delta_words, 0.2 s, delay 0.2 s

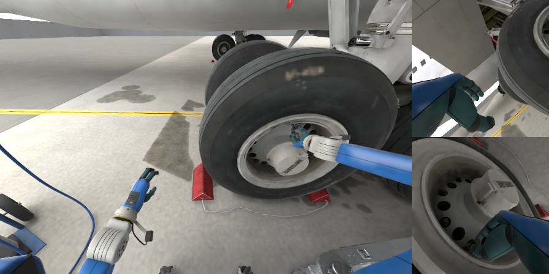R 428 369 551, 1 -21 98, 2 98 21, 5, tips 17 33 124, 16 61 126, 7 45 63. L -207 476 331, 13 58 81, -9 82 -57, 49, tips 15 -15 124, 21 -79 125, 4 -80 125. Base. Head 0 37. Camera 1059, 0 61 80, 100 0 0

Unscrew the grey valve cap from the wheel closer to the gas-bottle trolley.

R down 1 away 2 tipaway 0 open 9t498494501i499505499m500498506 L open 1t500500500i500500500m500500500 B500500500
